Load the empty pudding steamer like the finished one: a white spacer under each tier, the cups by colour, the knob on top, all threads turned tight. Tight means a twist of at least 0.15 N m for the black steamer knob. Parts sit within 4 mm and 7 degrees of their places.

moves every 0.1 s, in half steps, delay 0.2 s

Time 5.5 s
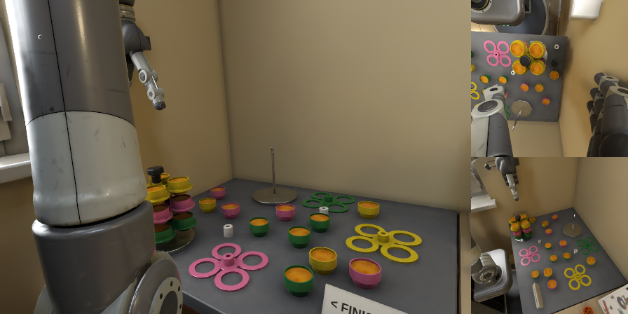C513 R439499417500600500420500561152t500408676i530590678m500590678r470590678e460456325

hold
R510506501
R525516500
R545528499i500501500m500501500r500501500
R562536499i500499501m500499501r500499501
R569542500i500498501m500498501
R572542500
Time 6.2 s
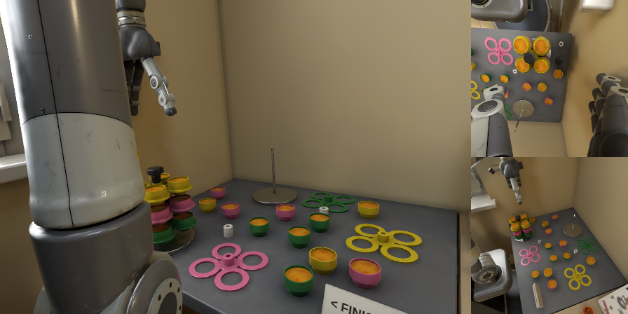C513 R448505417500600500420500561152t500407676i530593678m500593678r470593678e460456321

R562538499r500499500
R550530501
R530518498
R513506498
hold
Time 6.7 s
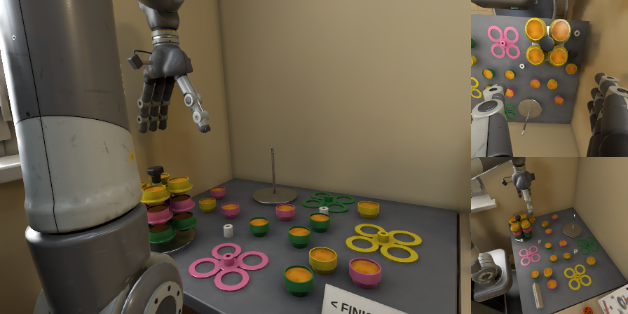C513 R463513417500600500420500561152t500407676i530591678m500591678r470591678e461456319

hold
hold
Ri500503499r500502499
Ri500512494r500512494
Ri500523487r500520490
Rr500523487
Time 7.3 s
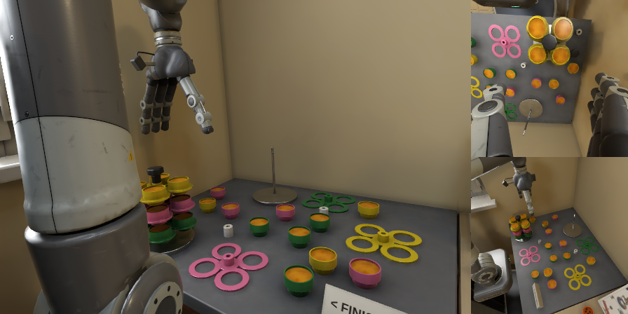C513 R463514417500600500421500561152t500407676i530592678m500591678r470592678e461456319

Ri500523484r500516490
Ri500514490r500513490
Ri500510492r500511491
hold
hold
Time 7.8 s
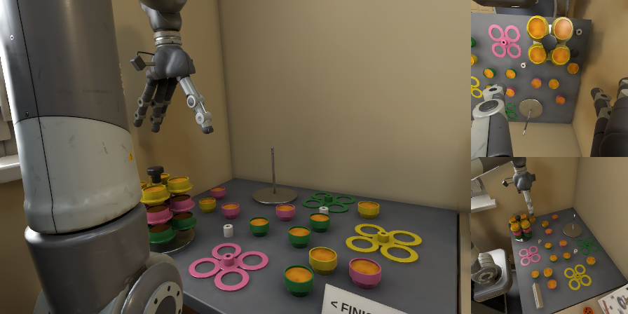C513 R463514417500600500421500561152t500407676i530623659m500591678r470619662e461456319

Ri500502498
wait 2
Re500490500
hold
R500502500e499486499
R500502500e499484499
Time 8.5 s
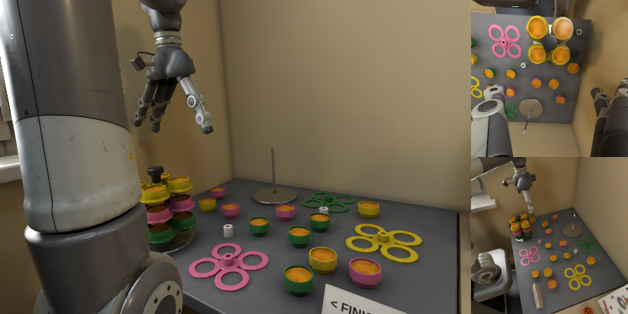C513 R464514417500600500421500561152t500407676i530623659m500591678r470625657e461455319

Re500480497
Re500480497
Re499480499
Re499478499
Re499474499
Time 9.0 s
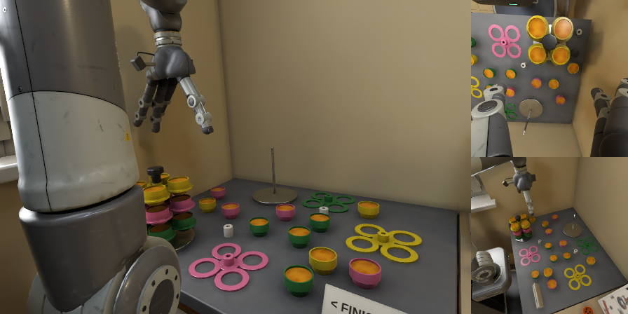C513 R464514417500600500421500561152t500407676i530623659m500591678r470625657e461450319

Re500472500
Re500470500
Re500468500
Re500466500
Re501466501
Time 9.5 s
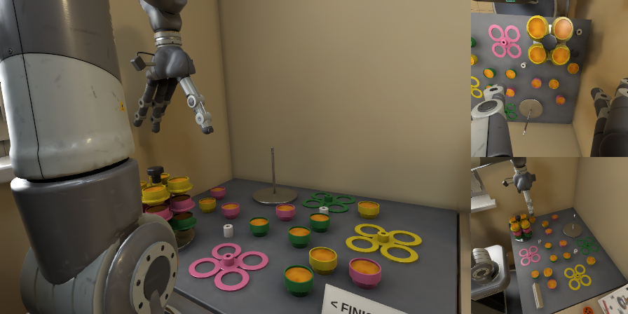C513 R463514417500600500421500561152t500407676i530623659m500591678r470625657e460443319

Re501464501
Re500462503
Re501460504
R500502500e501460504
Re500460506
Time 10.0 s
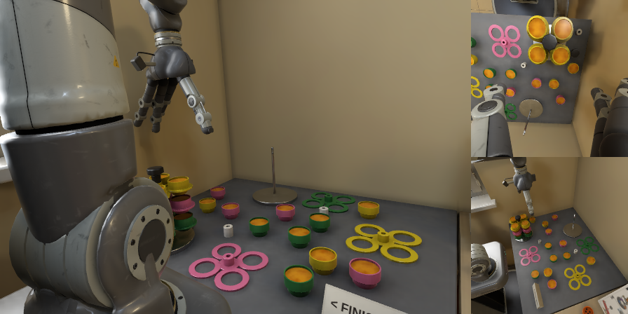C513 R464514417500600500421500561152t500407676i530623659m500591678r470625657e461433319

Re502460507
Re504460507
Re504460507
Re503460508
Re503460508
